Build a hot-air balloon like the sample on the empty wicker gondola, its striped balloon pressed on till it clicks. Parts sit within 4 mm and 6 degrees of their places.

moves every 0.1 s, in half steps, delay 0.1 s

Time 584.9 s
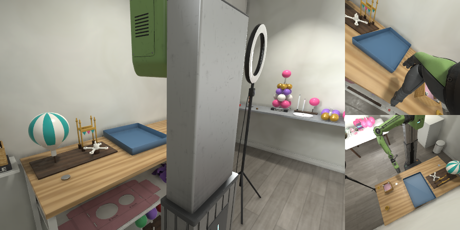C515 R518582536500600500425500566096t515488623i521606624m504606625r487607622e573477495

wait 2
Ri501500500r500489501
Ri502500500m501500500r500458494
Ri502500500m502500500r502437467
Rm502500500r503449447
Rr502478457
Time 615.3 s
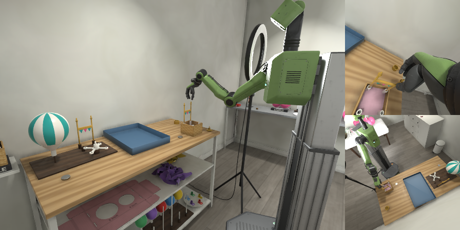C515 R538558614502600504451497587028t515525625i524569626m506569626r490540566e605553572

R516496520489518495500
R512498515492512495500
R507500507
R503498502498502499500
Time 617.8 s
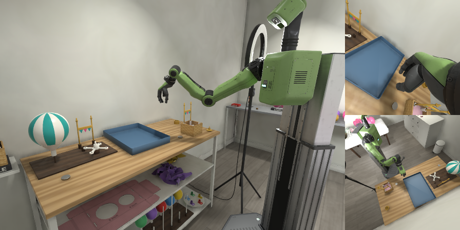C515 R478557554507600499426506567028t515525625i524569626m506569626r490540566e550549541

B558502534
B563502539
R498502496 B568503541
B571503541
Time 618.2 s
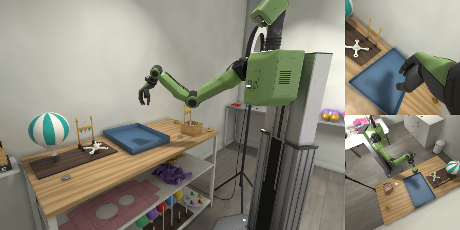C515 R447557533507600500420506559028t515525625i524569626m506569626r490540566e519549526

B573503543
B573503542
B571503542
B568503540
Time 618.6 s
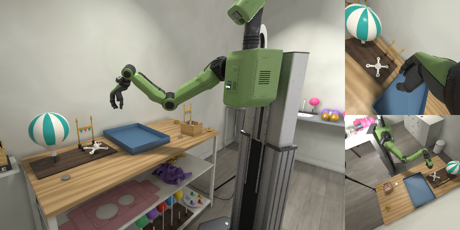C515 R411558501507600501413506549028t515525625i524569626m506569626r490540566e483549504

R501498498 B563502536
B558502533
B551502530
B543501526
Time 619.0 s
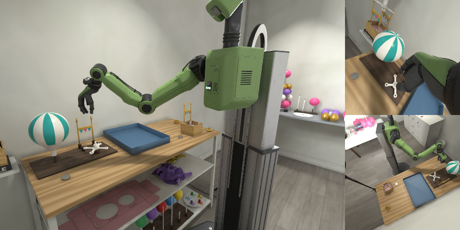C515 R384558472507600502408506539028t515525625i524569626m506569626r490540566e457549483

B533501518
B523501513
R506496506 B513501508
hold
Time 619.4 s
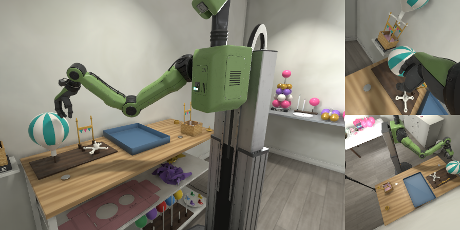C515 R371558456507600502406506534028t515525625i524569626m506569626r490540566e446549474

hold
hold
hold
hold
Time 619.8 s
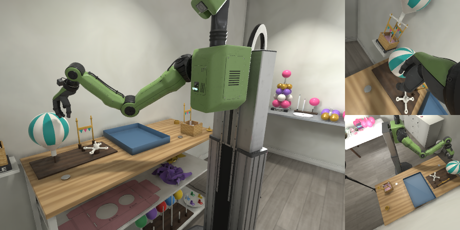C515 R372557457507600502406506535028t515525625i524569626m506569626r490540566e446549474

hold
hold
hold
R497500522502506501500 B500500500
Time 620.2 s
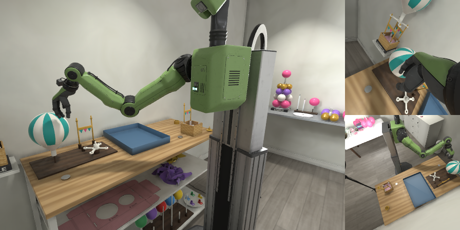C515 R372557456507600502406506534028t515525625i524569626m506569626r490540566e446549474

R491504547503512502500
R486506572507518504500
R483506589508520505500
R481508602509524508500
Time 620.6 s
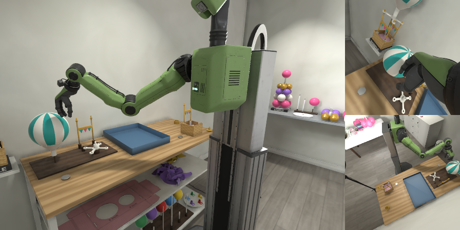C515 R369558467505600505410503543028t515525625i524569626m506569626r490540566e446548482

R479510608509524508500
R477514609510524511500
R477516609510520514500
R477518609510518514500
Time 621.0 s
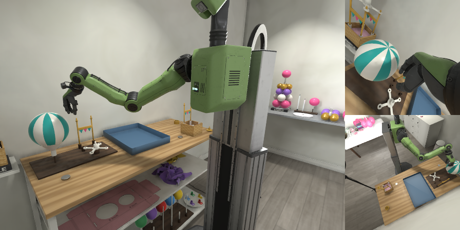C515 R365561489500599510418494558028t515525625i524569626m506569626r490540566e448546494

R477520609510518514500
R476522606509516515500
R478526603509512515500
R482530591507510514500
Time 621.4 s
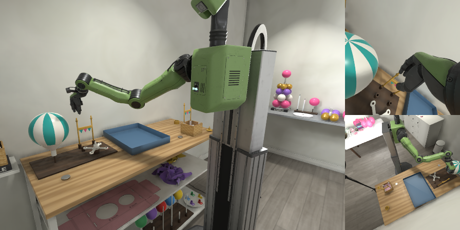C515 R359565512492598517427482566028t515525625i524569626m506569626r490540566e451544504

R484532576506506513500
R489534550502502511500
R493532529
R498520511501500503500
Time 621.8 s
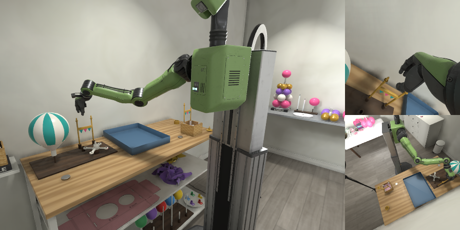C515 R356572525485597521431475568028t515525625i524569626m506569626r490540566e454543508

hold
hold
hold
hold
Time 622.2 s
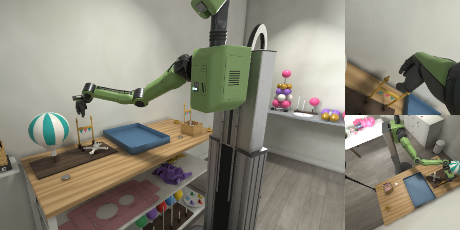C515 R356574526484597521431474568028t515525625i524569626m506569626r490540566e454544508

R500500500
R500512500
R500530500497500501500
R501554498496498502500
R500570500494496501500
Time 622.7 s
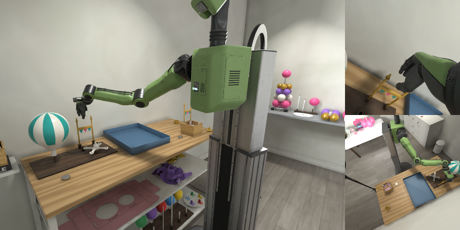C515 R356579526483597519431475568028t515525625i524569626m506569626r490540566e455545507

R500572500494496501500
R500564500496496499500
R500548500496496499500
R501536498
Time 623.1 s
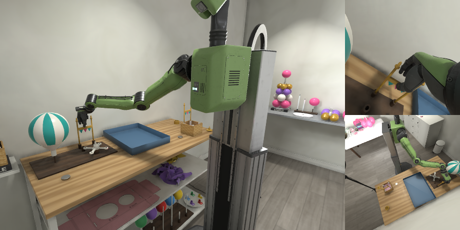C515 R356593526483597516429477567028t515525625i524569626m506569626r490540566e456549505

R500522500
R502510501
hold
hold
